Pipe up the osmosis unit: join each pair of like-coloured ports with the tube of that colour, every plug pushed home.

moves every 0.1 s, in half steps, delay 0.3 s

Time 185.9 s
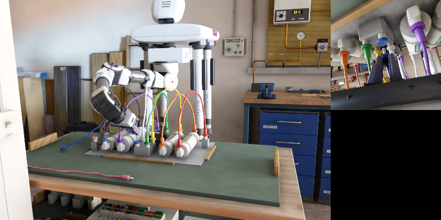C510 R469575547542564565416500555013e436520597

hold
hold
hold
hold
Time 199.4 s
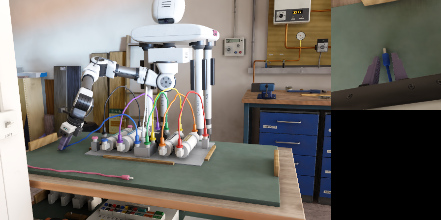C510 R382597572451586510522501598026e411514650

R500500500
hold
hold
hold
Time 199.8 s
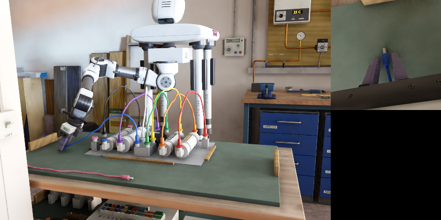C510 R382598572451586510522501598026e411514650

hold
hold
R507480496498500491500
R519460492496502483500
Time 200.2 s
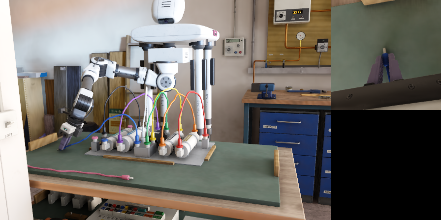C510 R382598572451587510522501598013e411514650

R535452486495504475500
R550458481494504468500
R557464478494504465500
R558470479493504464500
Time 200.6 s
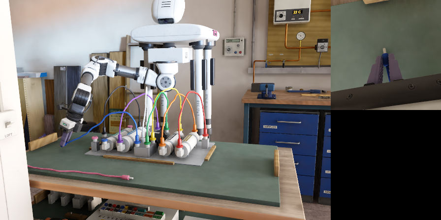C510 R385592571458590509523501597013e411512652

R555474482491504465500
R551474486491504465500
R548474488490504464500
R545474491489504465500
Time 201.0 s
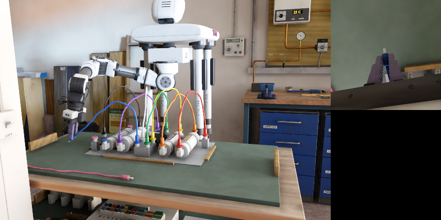C510 R397585566483598505526500597013e411512653

R546474492489504465500
R550476491489504465500
R555478487489502465500
R556480486490502467500
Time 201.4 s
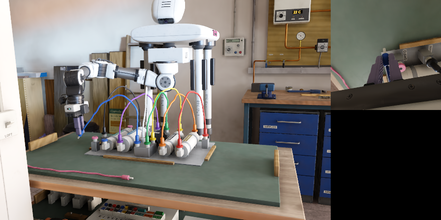C510 R408579564508600497528500596013e410516656

R555484485491502465500
R555490485490502464500
R552496484489504465500
R545500485491504468500
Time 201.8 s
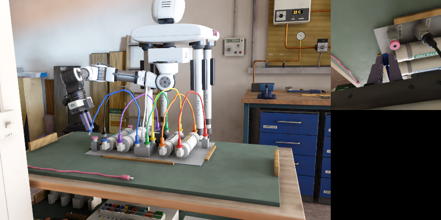C510 R419574561533594489530500595013e409522658

R538508489492502472500
R531512490493502480500
R516510494495502488500
hold
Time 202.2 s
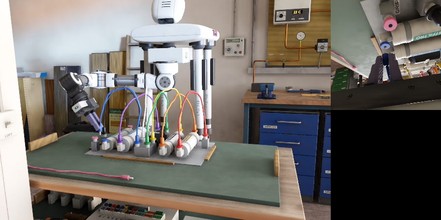C510 R430574558555582482532499595013e408531659

hold
hold
R501506502
R501514502501500502500
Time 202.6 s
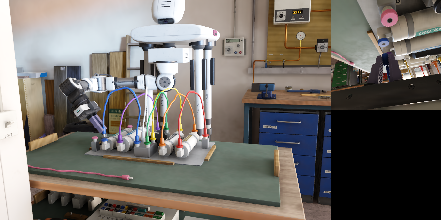C510 R433575557561577479533499594013e408537659

R501516502
R501514502
R500514500
R500512500e500512497
R500510500e500510497
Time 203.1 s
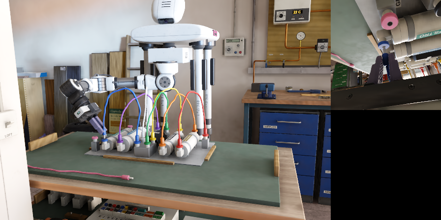C510 R433578558560577480533499594013e408537660

Re500504500
hold
hold
R500514500
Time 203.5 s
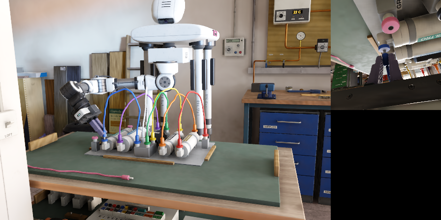C510 R433579558560577479533499594013e408539660

R500522500
R500526500
R500526500
R500526500
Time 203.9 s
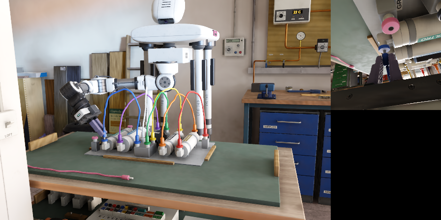C510 R433580558560577479533499594013e408540660

hold
hold
R502508499
R502498499
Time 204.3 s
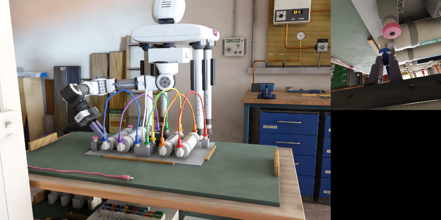C510 R433582558561576479533500594013e408541660

R501496502
hold
hold
R500498500
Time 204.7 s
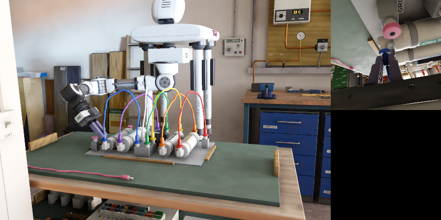C510 R433582558560577480533499594013e408540660

hold
hold
hold
R500500500
hold
hold
hold
R500500500500500500513
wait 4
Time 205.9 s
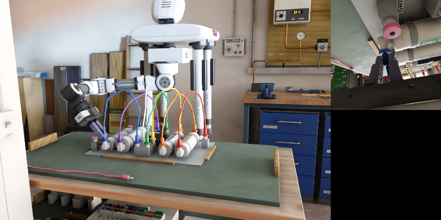C510 R433582558560577480533499594013e408540660

hold
R494496500500500503500
R472486501503498510500
R450476500507498520500
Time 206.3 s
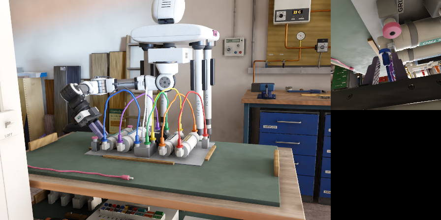C510 R433582558560577480533499594026e408540660

R438480492510498531500
R436490484510496536500
R437500475511496538500
R438506474511496538500
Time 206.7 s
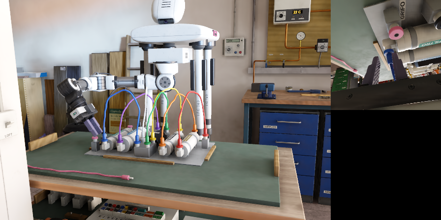C510 R426579557552584483532499595026e408535658

R438506471510496539500
R436508471510498539500
R436508468511498538500
R435510466511496538500
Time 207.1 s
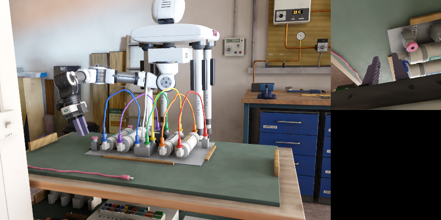C510 R412579552527596492529500596026e409524648

R436510465510496539500
R436508465510496539500
R436508465510496539500
R436510465510496539500
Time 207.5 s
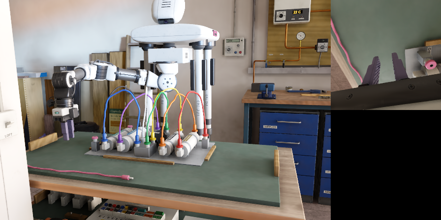C510 R398580545499600500527500596026e413518636

R437510467508498540500
R439510468508498540500
R439512468510496539500
R440514470508496538500
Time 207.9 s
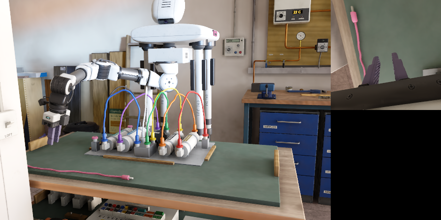C510 R385582538471596507524500597026e418516624

R443516470508496538500
R448518473507496536500
R459522480506496532500
R470520486505498525500
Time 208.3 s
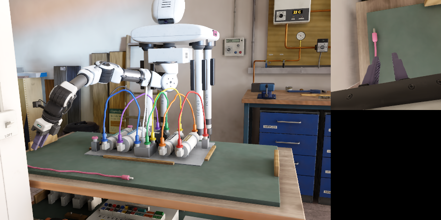C510 R372584531446583512522500598026e424518612

R484514493
hold
R500500500498498501500
hold
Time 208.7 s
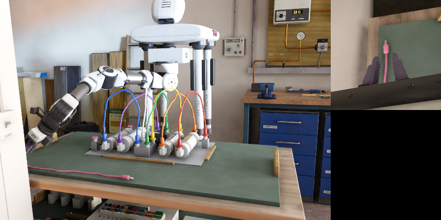C510 R364587527430570514520500598026e429524604

hold
R470526508
R442548512501498502500
R449552512501496502500
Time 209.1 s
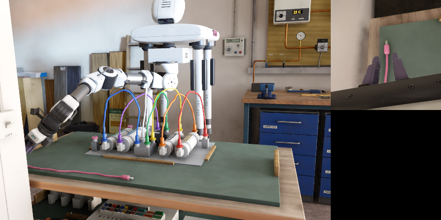C510 R363587527429569513519501598026e429525604

R471538503
R486522502
R494514500
hold
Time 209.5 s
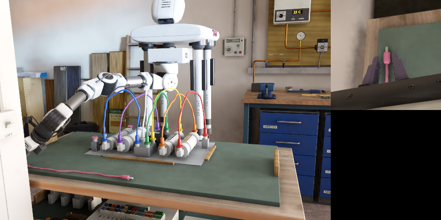C510 R354596529428569513518500598026e429531603

hold
R501500502500500500474
hold
hold
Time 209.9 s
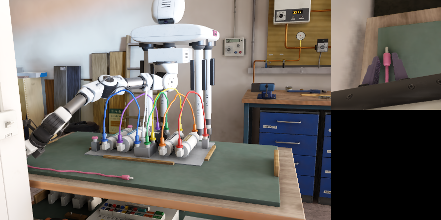C510 R353598529428568512518501598026e430535602

hold
hold
hold
R493476504498498494500
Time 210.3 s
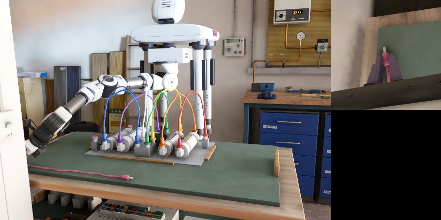C510 R353598529428568512518501598013e429534603

R485448510495496488500
R471424522491496484500
R466416531492494481500
R462412538492492481500
R463412540492492481500
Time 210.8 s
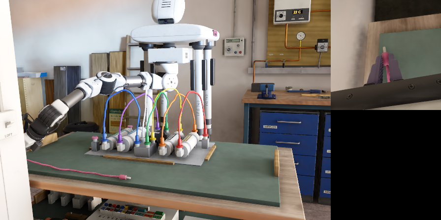C510 R351591531432573509516502599013e427531605

R464412544492492481500
R468412549490490479500
R476416558492490478500
R486420564492492475500
